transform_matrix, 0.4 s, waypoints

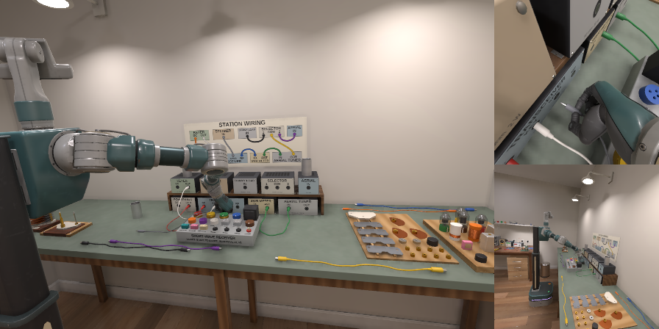R 634 -306 25, 32 43 -85, 18 -90 -39, 0, tips 19 35 106, 19 55 108, 6 44 63, -10 43 56, -22 41 51. Base. Camera -470 -698 529, 96 21 -21, 20 -98 -6
matrix: 0.931 0.177 0.318 0.634 0.027 -0.905 0.426 -0.306 0.363 -0.388 -0.847 0.025; gripper: 0.000; thumb: 0.019 0.035 0.106; index: 0.019 0.055 0.108; middle: 0.006 0.044 0.063; ring: -0.010 0.043 0.056; little: -0.022 0.041 0.051
base: 0.000 0.000 0.000

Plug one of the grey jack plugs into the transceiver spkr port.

matrix: 0.943 0.087 0.322 0.645 -0.052 -0.915 0.399 -0.307 0.330 -0.393 -0.859 0.024; thumb: 0.020 0.048 0.099; index: 0.022 0.043 0.101; middle: 0.006 0.045 0.064; little: -0.021 0.041 0.051
base: 0.000 0.000 0.001
